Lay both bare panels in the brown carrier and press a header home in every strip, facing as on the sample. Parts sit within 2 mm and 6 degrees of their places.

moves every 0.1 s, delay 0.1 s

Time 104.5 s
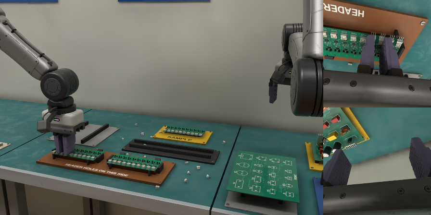C517 R594566467507599510417500555094e573535384 L440594450500600499406500533012e383491464

L503495503501499500503
L509491510503496499500
L515491517504493499500e502503503
L527494528506489498500
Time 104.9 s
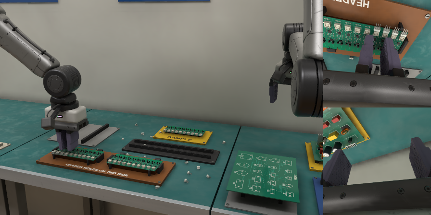C517 R595566467507599510417500555094e573535384 L442592453501600502404500529015e383490464

L536497538509485497500
L541498543511483498500
L543498545511482499500
L544498546511481499500e527539489
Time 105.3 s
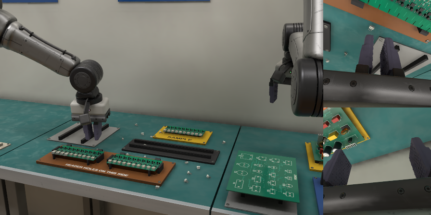C517 R595566467507599510417500555094e573535384 L457591469501599516400500507015e387498462

L543498546511481500500e532542491
L542498546511482501500e539544491
L541500544510483501500e544544493
L536505538509485501500e544538497
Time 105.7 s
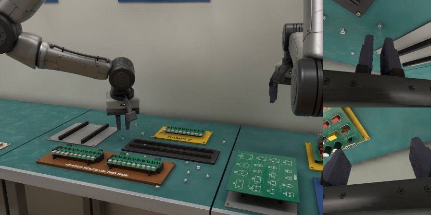C517 R595566467507599510417500555094e572535384 L476590489494595531402501479015e401516457

L528510530508488502500e539530499
L516513518505492502500
L507513507
L501510502
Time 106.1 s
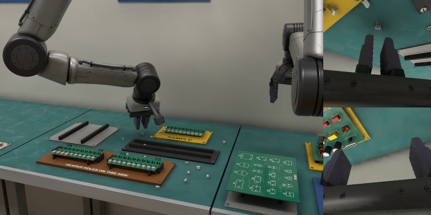C517 R595565467508599510417501555094e572535384 L486594500486592538407501464015e418530456

L500507500
hold
hold
hold
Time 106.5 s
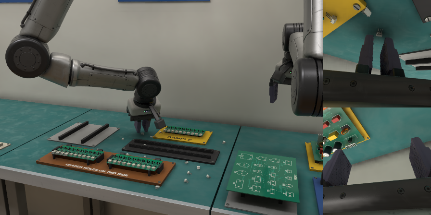C517 R595566467507599510417500555094e572535384 L487597500487592538407501464015e419531456

L499500500
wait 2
L500502500501500501500
L501504500502499501500
L501504500502499501500
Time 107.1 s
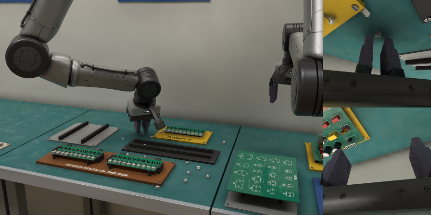C517 R595566467507599510417500555094e573535384 L486597500486591538407501464015e419531456

L501503500502500501500
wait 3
L500500500500500500497
hold
hold
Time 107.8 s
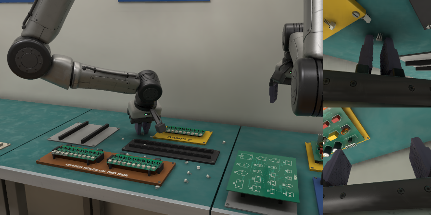C517 R595566467507599510417500555094e573535384 L487598500485590541407501464015e421531455

hold
L500500500500500500497
hold
L500500500500500500497
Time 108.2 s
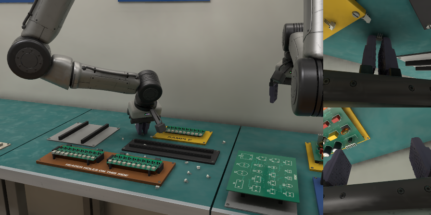C517 R595566467507599510417500555094e573535384 L487598500485590541407501464008e421531455

hold
hold
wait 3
L500497500
L499492500
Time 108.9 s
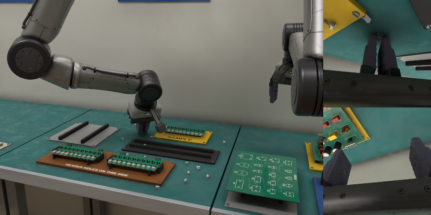C517 R595566467507599510417500555094e572535384 L487598500485590541407501464007e421531455

L497487497499501500500
L493483492498503500500
L482482479495509499500e470480501
L471485465492514497500e455466503
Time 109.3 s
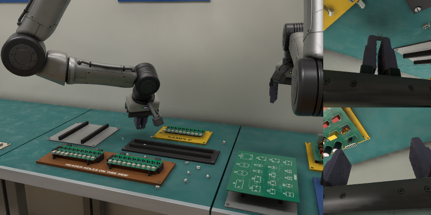C517 R595566467507599510417500555094e573535384 L485592498487591539405500467007e417529455

L462492455489517497500e451458505
L460499450488519498500e455455507
L459502449487520499500e461455510
L459502448487520500500e468458512
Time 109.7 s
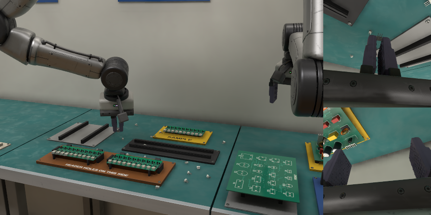C517 R595565467507599510417500555094e573535384 L469589478499597526400500493007e398513457

L458502448487520501500
L459502450488520502500
L465504458489517502500
L474506468492513502500
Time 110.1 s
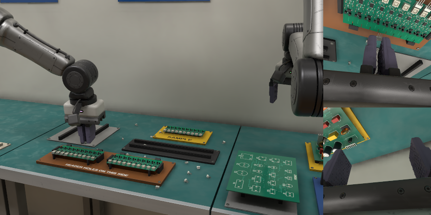C517 R595566467507599510417500555094e573535384 L451590456502600507403500523007e386496461

L484507480495508502500
L492508489497504501500
L498507497
L500505500
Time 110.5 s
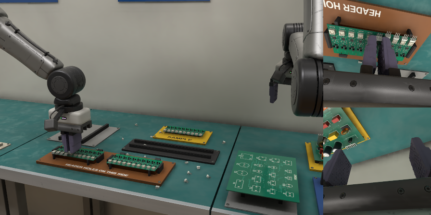C517 R595566467507599510417500555094e573535384 L445593448501600500406500534007e384493462

hold
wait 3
L500501500
hold
L500501501500500500505
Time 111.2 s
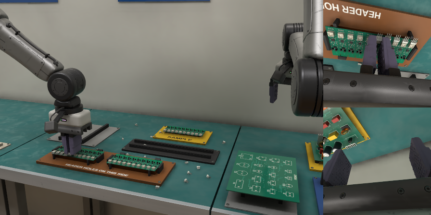C517 R595566467507599510417500555094e572535384 L445594448501600500406500533007e385494462

hold
L500500500
hold
hold
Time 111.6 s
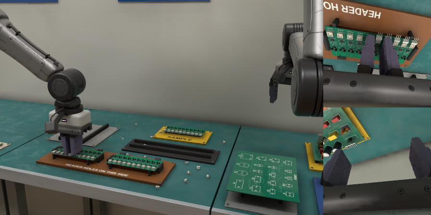C517 R595566467507599510417500555094e572535384 L445594448501600500406500533012e385494462

hold
L500498500
L500497500
L497498501500500501500
L494500502
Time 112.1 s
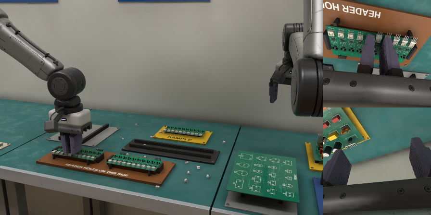C517 R595566467507599510417500555094e573535384 L445594448500600500406500533012e385493462

L495502502
L498503501
L500506500
L500508500
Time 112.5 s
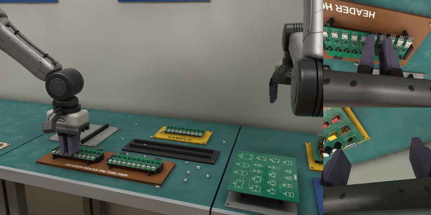C517 R595566467507599510417500555094e572535384 L443594449500600500406500533012e384493463

L500508500
hold
hold
L501501500
L504494500501500500503
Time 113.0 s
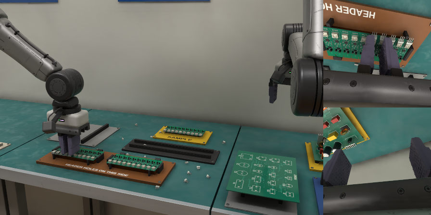C517 R594566467507599510417500555094e572535384 L443594449500600499406500533012e384493462

L513491499502499499500
L524491498504497499500e506510490
L540495495506495498500e514523479
L554497494507494497500
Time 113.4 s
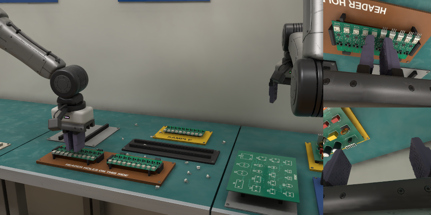C517 R595566467507599510417500555094e572535384 L448592448501600503405500531015e385495460

L561498493507493497500
L562498494508493498500
L563499494509493498500e542538461
L563499494509493497500e547535464
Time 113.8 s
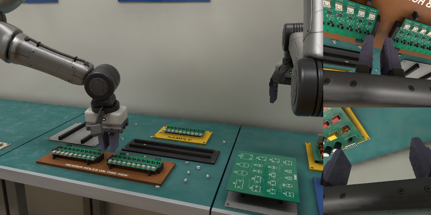C517 R595566467507599510417500555094e572535384 L473590446504599514402500522015e398510445

L563498495509493498500e550531466
L562498494508493498500e554527468
L562499494508493498500e557524471
L560500494508494499500e558520476
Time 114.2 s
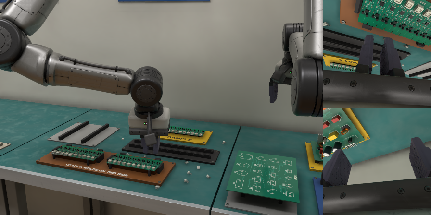C517 R595565467507599510417500555094e572535384 L497590444504597526401501513015e420524430

L554504495508494499500e554516483
L544510496506495499500e545512489
L526513497504497499500
L511513499
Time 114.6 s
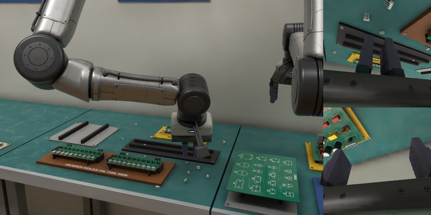C517 R595566467508599510417501555094e573535384 L524592441503592538400502503015e443531422

L502511500
L500507500
L500503500
hold
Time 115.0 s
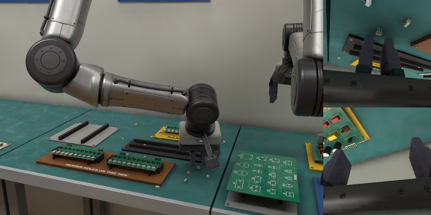C517 R595566467507599510417500555094e572535384 L527596441503592540400502502015e447532422

hold
L500502500502499501500
L501504500503499502500
L501504500503499501500
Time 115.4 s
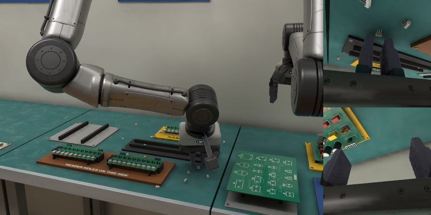C517 R595566467507599510417500555094e572535384 L527597441502591541400502501015e447533422

L500503500502500501500
L499501500501500501500
L500500500
hold
